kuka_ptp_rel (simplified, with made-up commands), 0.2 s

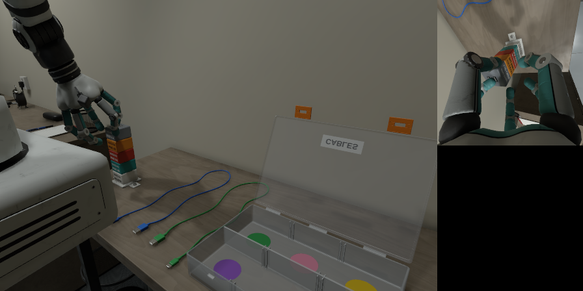R joints -49 15 129 -39 28 -19, 409 290 918, 36 -3 -93, -18 98 -10, 59, tips 0 -38 146, 35 -12 146, 22 30 146, -22 31 147, -35 -13 143. Torso joints 663. Base. Camera 14 -338 1120, 77 54 -35, 56 -83 -4

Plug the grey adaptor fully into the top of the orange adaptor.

PTP_REL {A1 0.03, A2 -1.83, A3 -0.04, A4 1.96, A5 1.55, A6 -2.24}
